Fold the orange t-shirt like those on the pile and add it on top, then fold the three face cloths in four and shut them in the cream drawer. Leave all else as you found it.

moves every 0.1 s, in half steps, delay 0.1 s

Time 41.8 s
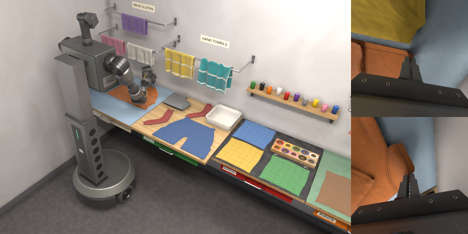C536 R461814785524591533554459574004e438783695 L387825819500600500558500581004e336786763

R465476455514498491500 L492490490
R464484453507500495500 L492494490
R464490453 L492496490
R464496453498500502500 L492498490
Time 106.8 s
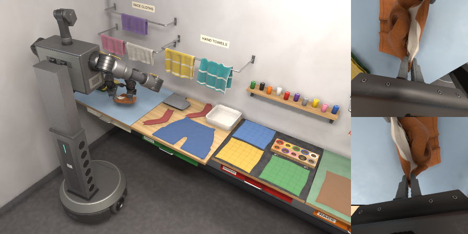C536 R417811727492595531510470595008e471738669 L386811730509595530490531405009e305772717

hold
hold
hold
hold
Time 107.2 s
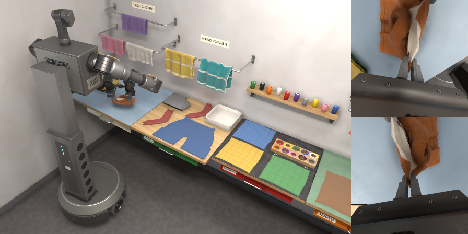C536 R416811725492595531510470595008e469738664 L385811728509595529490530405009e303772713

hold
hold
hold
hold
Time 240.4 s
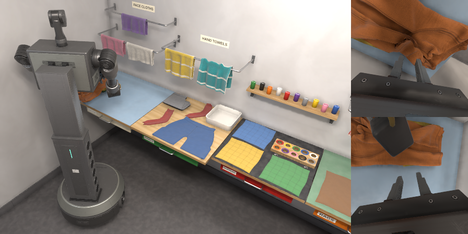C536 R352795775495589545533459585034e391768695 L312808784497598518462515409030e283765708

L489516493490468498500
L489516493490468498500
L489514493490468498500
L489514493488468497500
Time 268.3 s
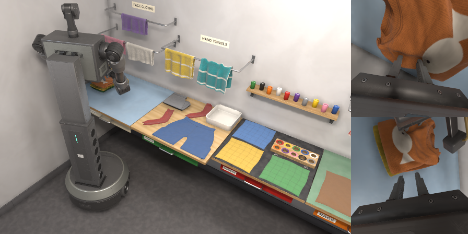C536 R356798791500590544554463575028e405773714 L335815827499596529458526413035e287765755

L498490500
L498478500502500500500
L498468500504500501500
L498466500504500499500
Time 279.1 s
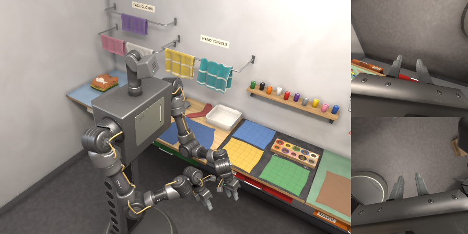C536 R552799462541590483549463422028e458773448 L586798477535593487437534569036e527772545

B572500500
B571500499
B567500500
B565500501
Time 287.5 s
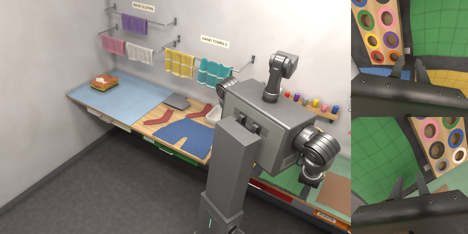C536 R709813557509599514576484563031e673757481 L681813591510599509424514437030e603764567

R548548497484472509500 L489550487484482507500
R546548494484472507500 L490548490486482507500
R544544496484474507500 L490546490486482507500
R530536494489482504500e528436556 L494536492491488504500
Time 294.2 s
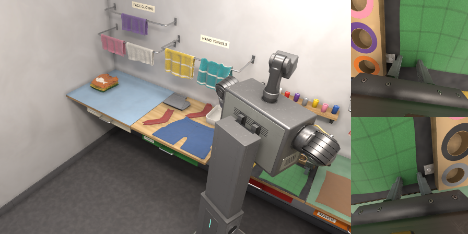C536 R721831555500600500558500581037e688737498 L677831586504600497435500424037e603763568

R495506495500500500488 L497506495500500500488
R494506492 L495504497
R492506490500500500482 L493504494500500500494
R492506488 L492506492
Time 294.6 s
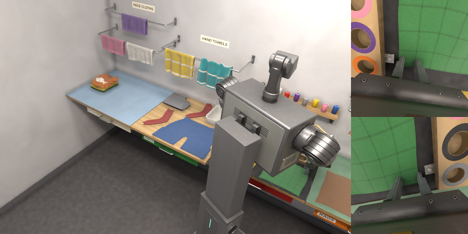C536 R720831555501600500558499581036e688739497 L677831585504600497435500424025e603763567

R494506490500500500487 L493504494500500500494
R495506493 L494506492
R495506493500500500487 L495506495500500500488
R494506490 L492504492
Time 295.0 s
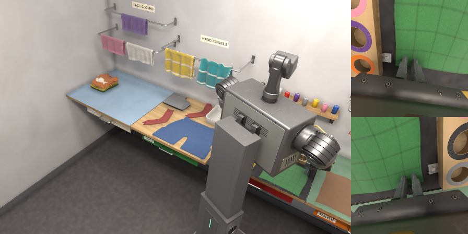C536 R719831553500600500558500581013e688741494 L676831584504600497435500424013e602764566

R495506493 L495504495
R495506493
hold
hold
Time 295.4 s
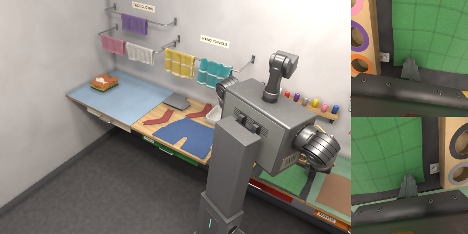C536 R719831552501600501558499581000e687744491 L675831583504600497435501424000e600765565

hold
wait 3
R495494493 L497494497
R495484493498500502540 L497484497498500502540
R500482500500500502540 L500482498500500500540
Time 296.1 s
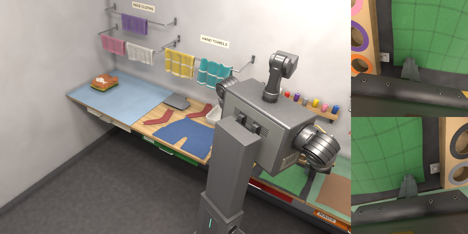C536 R718831552500600500558499581000e687744491 L674831583504600497435500424000e600765565

R500490502500500500540 L503492497500500500540
R500498502500500500540 L504500499500500500540
R500500502500500500540 L506500499500500500540
R502500502500500500527 L504498499500500500531
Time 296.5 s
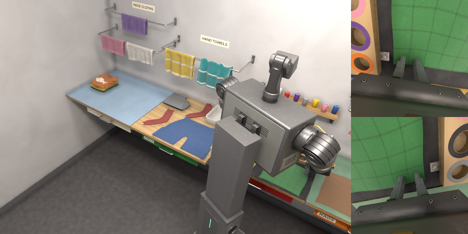C536 R718829552500600500558500581033e686745490 L675829583504600497435500424029e601765564

R500500502 L502500498
R498500502 L504500499
L504500499
R500502502 L502502498
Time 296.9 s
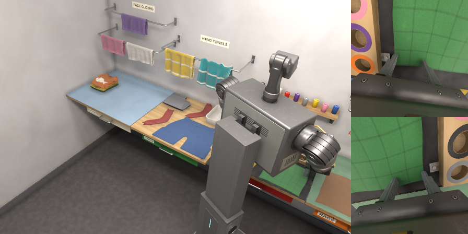C536 R718829552500600500558500581060e686744490 L676829582504600497435500424060e601764564

R500508502 L500506498
R500510502 L500508500
R500510500 L500508500
R500508500 L500508500
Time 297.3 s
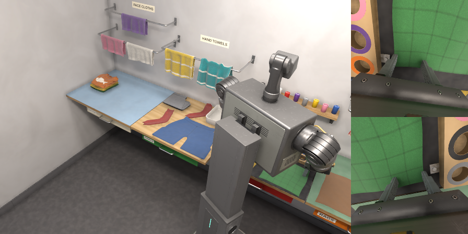C536 R718830553500600500558500581060e687744491 L676829582504600497435500424060e602764565

R500508500 L500508500
R500506500 L500506502
hold
hold
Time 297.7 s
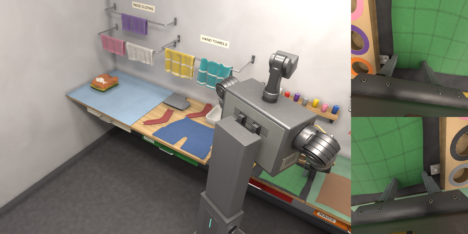C536 R718831553500600500558500581060e687743492 L676831582504600497435500424060e602764565

hold
R500504498500500500494 L500502500500500500495
hold
hold
hold
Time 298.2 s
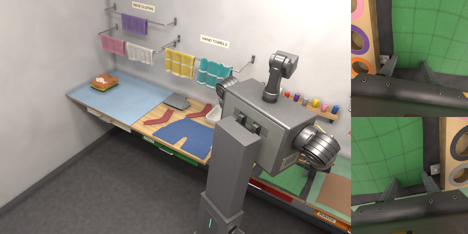C536 R718831553500600500558500581054e687743493 L676831582504600497435500424058e602764565

hold
R500504500500500500495 L502502500500500500494
hold
hold
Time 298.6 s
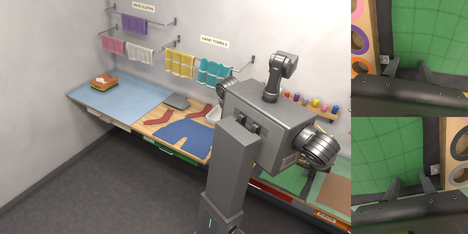C536 R718831553500600500558500581049e687743493 L676831582504600497435500424049e602764565

hold
R500504498500500500494 L500502500500500500495
hold
hold
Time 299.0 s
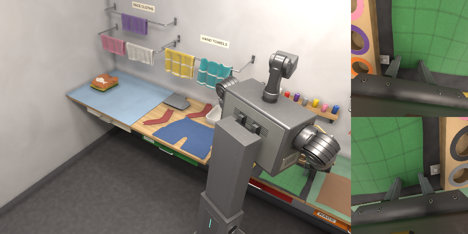C536 R718831553500600500558500582043e687743493 L676831582504600497435500424044e602764565

hold
R500504498500500500495 L500502502500500500494
hold
hold
hold
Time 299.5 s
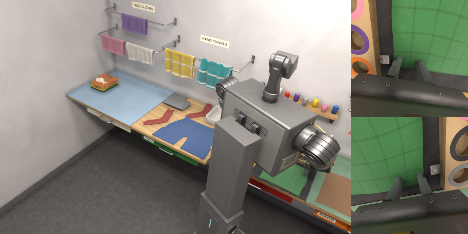C536 R718831553500600500558500582038e687743493 L676831582504600497435500424038e602764565

R500504498500502500494 L500502500500500500495
hold
R500504498500500500500
hold
R500504498500500500495 L502502500500500500494
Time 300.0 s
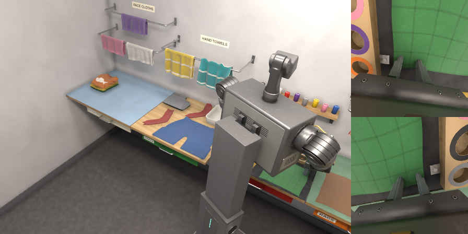C536 R718831553500600500558500581032e687743493 L676831582504600497435500424033e602764565

hold
hold
hold
R500504498500500500494 L500502500500500500495
hold
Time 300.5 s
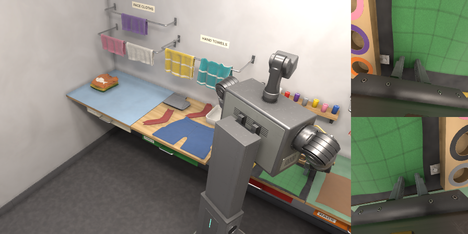C536 R718831553500600500558500581027e687743493 L676831582504600497435500424026e602764566

hold
hold
R500504500500500500495 L502502500500500500495
hold
hold
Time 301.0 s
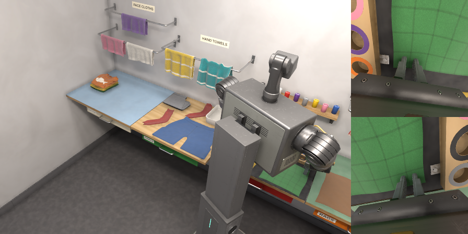C536 R718831553500600500558500581016e687743493 L676831582504600497435500424016e602764566

hold
R500504500500500500484 L502502500500500500484
hold
hold
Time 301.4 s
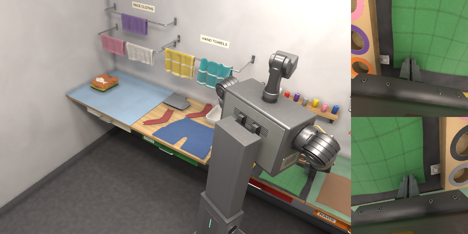C536 R718831553500600500558500581000e687743493 L676831582504600497435500424000e602764566

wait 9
R499504496 L498502498
R496504491 L495502493
R492504488 L492502490
R491504486 L491502488
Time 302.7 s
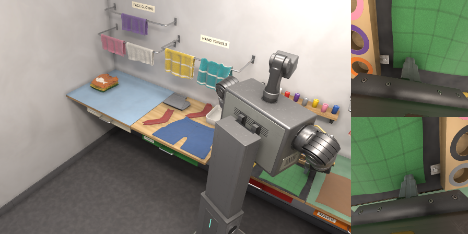C536 R718831552500600500558500581000e687744491 L676831582504600497435500424000e601764565

R489504485 L489502485
R489502483500500500500 L491500486500500498500
R488484479508500494500 L494484490506500491500
R487464475517500487500 L499464494514500483500
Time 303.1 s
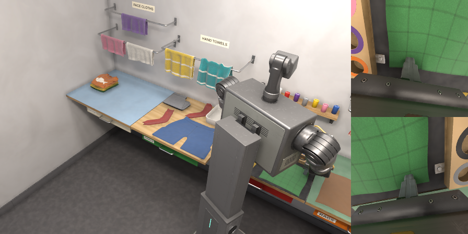C536 R716831550501600501558499581000e685747488 L674831580504600497435501424000e599765564

R486450472522500483500 L501450494517500477500
R485446468524502483540 L504444491516502475540
R482448451522508484500 L517434487509504469540
R481450432520516486500 L534422485502504466540
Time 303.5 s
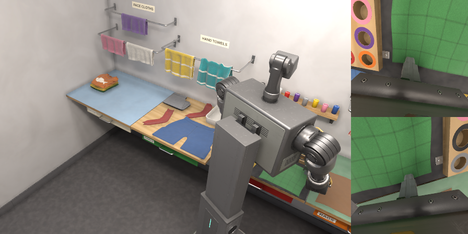C536 R713822545511598515558482580002e678759470 L674822578518598508436518425000e589768565

R479452419518522486500 L545412484498506463540
R478450415518524486500 L545408482498506463537
R478450415518524486500 L546408480496506462500
R478450417518524486500 L543408481496506462500
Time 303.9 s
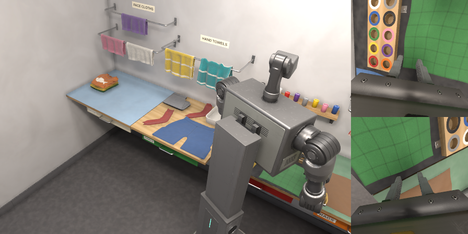C536 R710812530523594525565466568040e666767450 L682805575542590508440535428042e585769562

R478450417518524486500 L543408483496506462500
R480452424517522487500 L540414485498506465500
R485468447512514492500 L529442490499504475500
hold
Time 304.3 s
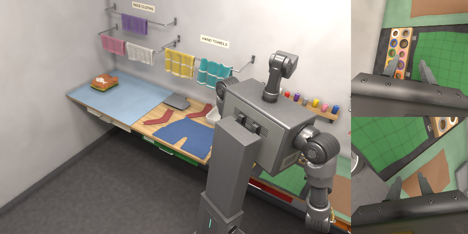C536 R705802513536588531571452552040e665765425 L691786572564576504448548429050e586769556

hold
L499502504
hold
hold
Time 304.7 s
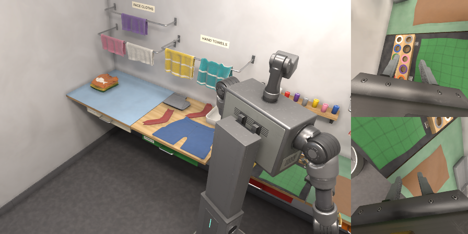C536 R705801511538587533572450549040e667764420 L692783572568573504449550430050e586769557

R501500496
R501500496 L501500496
hold
hold
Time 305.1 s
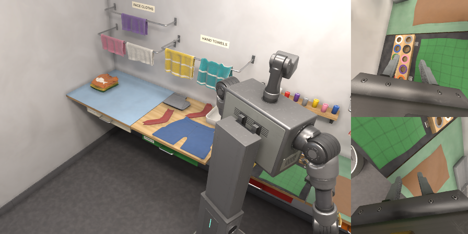C536 R705801510538587533572450549040e667764419 L693783571568573504449550430050e586769557

L500500500
hold
hold
L483528523499498514460
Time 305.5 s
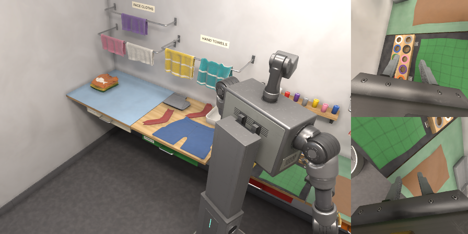C536 R705801510538587533572450549040e667764419 L693783571568573504449550430050e585769557

L463554545498496528460
L453570555498496536460
L451570554499496539464
L453568555499496539500
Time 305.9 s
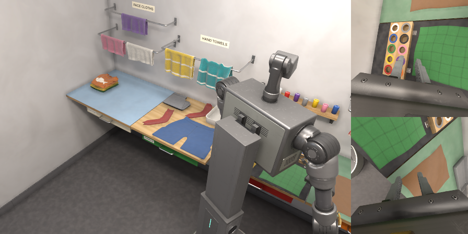C536 R705801510538587533572450549040e667764419 L687792578556583504444541428022e591768551

L451566554499496539500
L451564554499496539500
L453566553500496537500
L466572541496496534500
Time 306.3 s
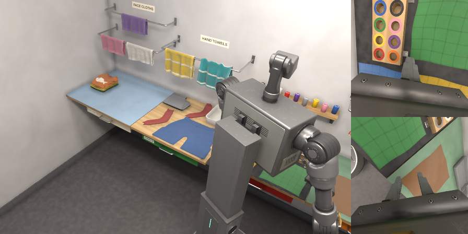C536 R705801510538587533572450549040e667764419 L677806588532595504437524426000e596767554

L479576528491498529500
L487578520490498526500
L490572518491498523500
L493552513495498515500
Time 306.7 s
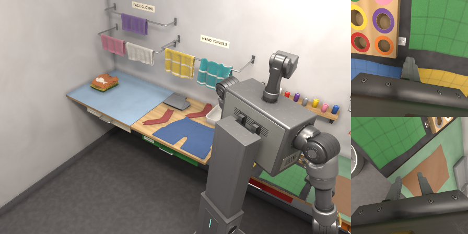C536 R705801510538587533572450549040e667764419 L671821595511599499435506425000e599765566

L497528505
L498514500
L498512498
L500512498
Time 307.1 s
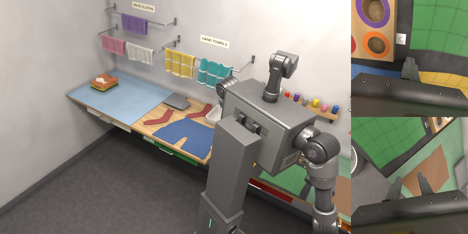C536 R705801510538587533572450549040e667764419 L670829597504600496435500424000e601763572

L502512500
L502508502
hold
hold
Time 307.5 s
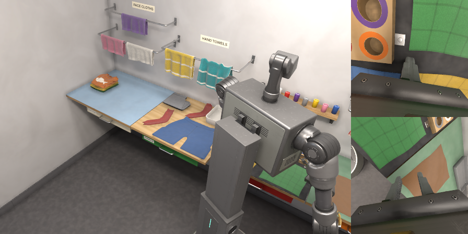C536 R705801510538587533572450549040e667764419 L670831597504600497435500424000e600763573

hold
L505504497
L510504494
L514504491
L517504489
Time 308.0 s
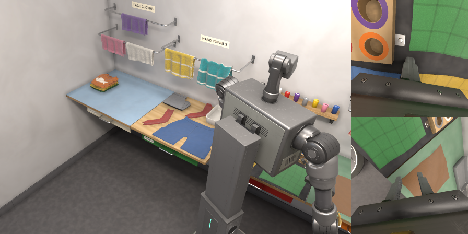C536 R704801510538587533571450549040e667764419 L671831596504600497435500424000e601763573

L517504487
L518504486
L518504486
L516504485
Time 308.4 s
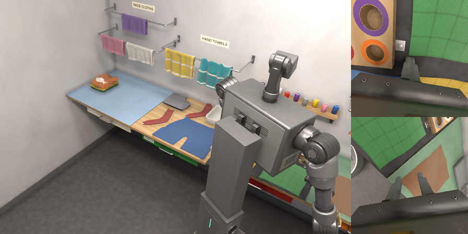C536 R705801510538587533572450549040e667764419 L673831595503600497435500424000e602762573

L516504485
L516504485
L518504486
L517504487
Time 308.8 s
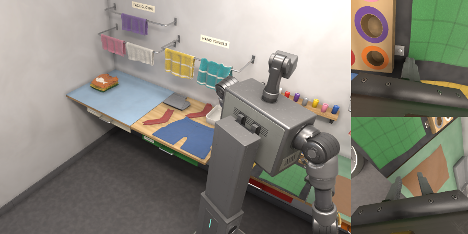C536 R704801510538587533572450549040e667764419 L676831593504600497435500424000e604762573

L512504491
hold
hold
hold
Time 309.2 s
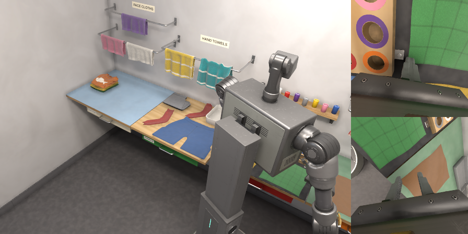C536 R705801510538587533572450549040e667764419 L677831592504600497435500424000e605761573

hold
L497480497506502491500
L490454498515502481500
L484438500518500475500
L484438500518498475540
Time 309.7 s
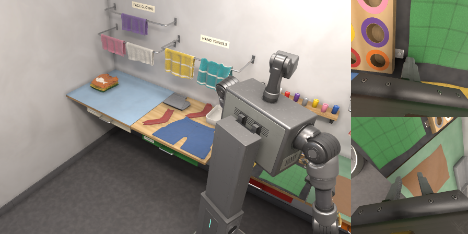C536 R705801510538587533572450549040e667764419 L677827591510600502435508425000e600764571

L493446505511488478540
L505456507505478477540
L514462511499470477540
L512464509499470477540
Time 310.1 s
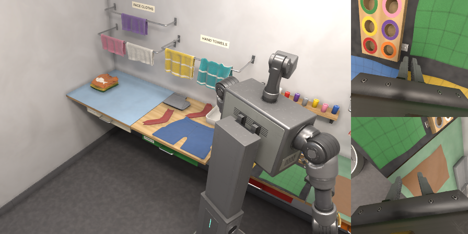C536 R704801510538587533572450549040e667764419 L676816592525596512443525421016e589767570

L512462509499470477540
L510464510499470475540
L509464512499470475531
L509464512499470475500
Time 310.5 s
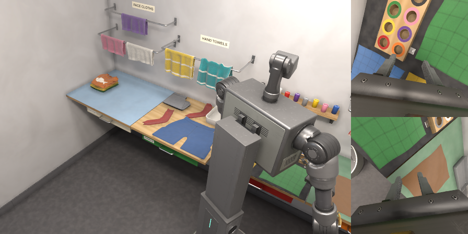C536 R705801510538587533572450549040e667764419 L678808594537591518466532411074e583767573

L512462511499470475500
L512462509499472477500
L512462509499472477500
L508462510499472477500
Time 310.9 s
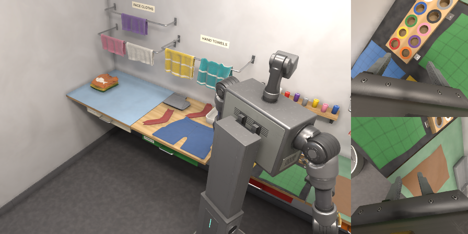C536 R705801510538587533572450549040e667764419 L680801596547584527491535407090e577765583

L503462513496476474500
L499462512492482472500
L497460512493486470500
L497458512493486468500
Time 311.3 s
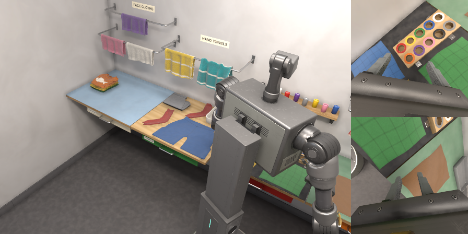C536 R705801510538587533572450549040e667764419 L681793598556576534513532406090e575760595

L497458514491486469500
L497460512491486469500
L499460512493486470500
L497460512493486470500
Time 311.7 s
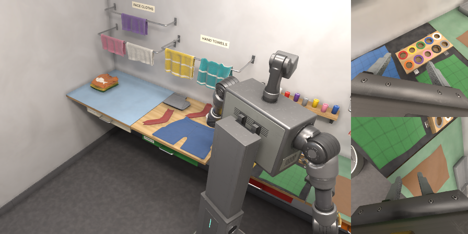C536 R705801510538587533572450549040e667764419 L681784601568564536528522407090e569758599

L497458514493486470500
L497458514491486467500
L495460513491486469500
L495460513492488472500
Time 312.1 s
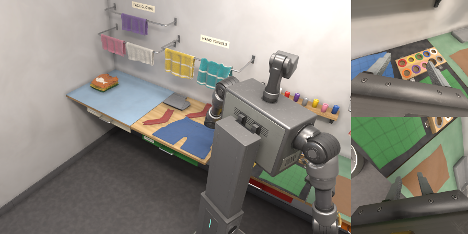C536 R705801510538587533572450549040e667764419 L680776603577550540541509409090e565759597

L496474509496492481500
hold
L500500500
hold
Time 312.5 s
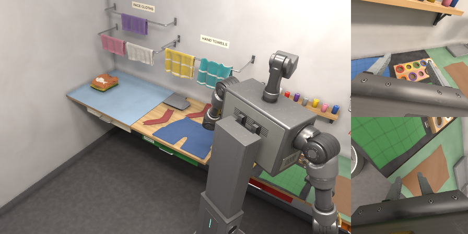C536 R705801510538587533572450549040e667764419 L679771605581540543547500412090e562760595

hold
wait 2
L502502500
L502502502
hold
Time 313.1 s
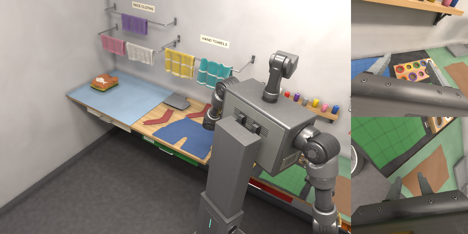C536 R705801510538587533572450549040e667764419 L679771605581540543547500412090e563760595

hold
hold
B499500502
B495500509
B489500519
